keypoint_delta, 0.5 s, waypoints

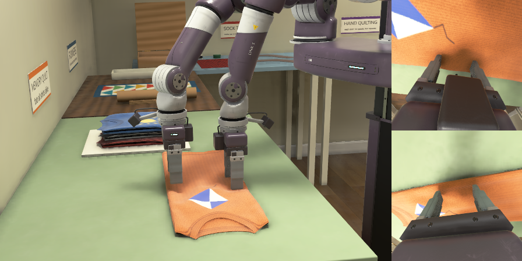R -62 414 1090, 1 100 0, -12 0 99, 72. L 79 439 1105, 0 100 0, -12 0 99, 72. Base. Camera 456, -1 27 96, 100 3 0

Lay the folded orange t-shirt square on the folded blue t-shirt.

R497526500502500502502499502 L500503500 B500500500
